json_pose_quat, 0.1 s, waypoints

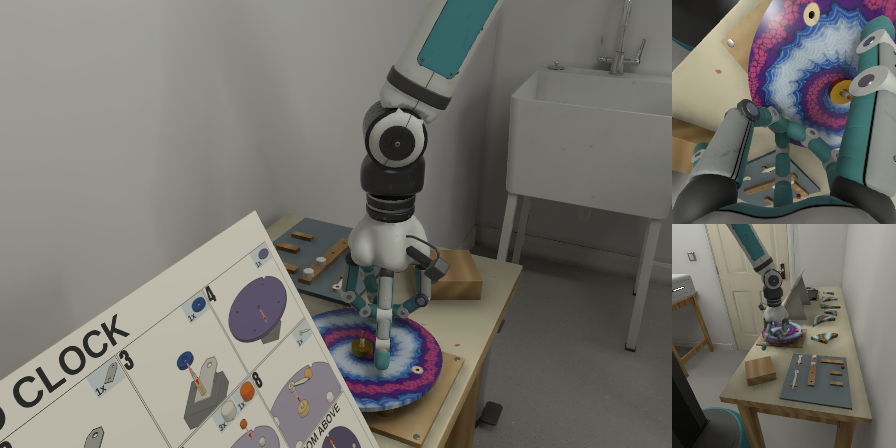R 489 259 49, 0 0 -100, 99 11 0, 0, tips 0 -6 133, 106 -34 135, 7 6 134, -5 4 135, -107 -35 135. Base. Camera 192 906 524, 45 -78 -43, -86 -50 1
{"arm": {"position": [0.489, 0.259, 0.049], "rotation": [0.000, 0.668, 0.744, 0.001], "gripper": 0.000, "thumb": [0.000, -0.006, 0.133], "index": [0.106, -0.034, 0.135], "middle": [0.007, 0.006, 0.134], "ring": [-0.005, 0.004, 0.135], "little": [-0.107, -0.035, 0.135]}, "base": [0.000, 0.000, 0.000]}

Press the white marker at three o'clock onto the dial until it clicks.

{"arm": {"position": [0.488, 0.258, 0.038], "rotation": [0.000, 0.666, 0.746, -0.004], "thumb": [0.000, -0.002, 0.131], "index": [0.103, -0.034, 0.137], "middle": [0.003, 0.004, 0.131], "ring": [-0.001, 0.001, 0.133], "little": [-0.104, -0.034, 0.137]}}
